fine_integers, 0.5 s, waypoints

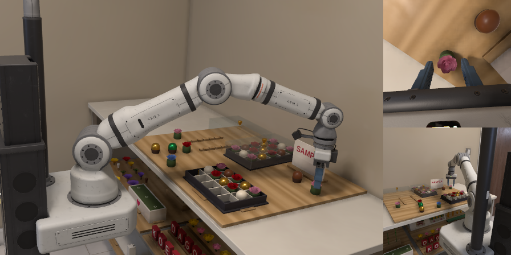R 712 -282 836, 0 0 -100, 71 71 0, 50. Base. Camera -265 -1177 1404, 46 83 -31, 88 -47 6
71205,-28210,83641,11984,29020,19,4957,0,0,0

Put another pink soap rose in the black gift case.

71253,-28202,83055,11981,29004,21,3157,-2,-3,-2
